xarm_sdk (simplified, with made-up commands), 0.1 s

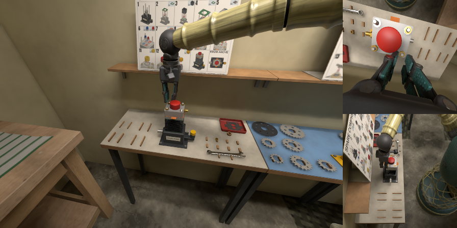R 689 19 220, 1 1 -100, 23 97 1, 21. Camera 139 2 509, 82 2 -57, 2 -100 0
arm.set_servo_cartesian([688.5, 19.1, 220.2, 179.2, 0.4, 166.8])
arm.set_gripper_position(160)

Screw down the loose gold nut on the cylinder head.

arm.set_servo_cartesian([687.9, 18.2, 220.4, 179.5, 0.3, 167.0])
arm.set_gripper_position(206)
